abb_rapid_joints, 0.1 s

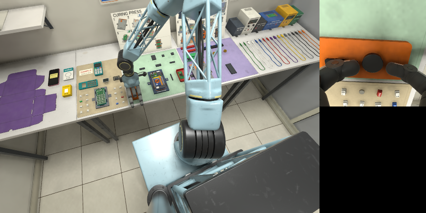R joints 24 47 46 125 -63 36 -103, 569 128 22, 1 1 -100, -99 13 -1, 43, tips 0 -34 158, 30 124 157, 0 32 160, -30 124 157. Torso joints 501. Base. Camera -2 178 831, 42 -18 -89, -39 -92 0
MoveAbsJ [23.8,46.9,45.8,124.6,-63.1,35.7,-103.5], vmax, fine, tool0;
g_MoveTo 42.6;
Set_thumb [0.0,-33.7,157.8];
Set_index [30.3,124.4,157.2];
Set_middle [0.0,32.2,160.5];
Set_ring [-30.3,124.4,157.2];
Set_torso [501.5];
Set_base [0.0,0.0,0.0];

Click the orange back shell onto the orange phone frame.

MoveAbsJ [23.5,47.1,45.4,124.6,-63.5,35.4,-103.1], vmax, fine, tool0;
g_MoveTo 43.7;
Set_thumb [0.0,-34.5,158.1];
Set_index [30.3,124.3,157.3];
Set_middle [0.0,32.6,160.4];
Set_ring [-30.3,124.3,157.3];
Set_base [-0.2,0.0,0.0];
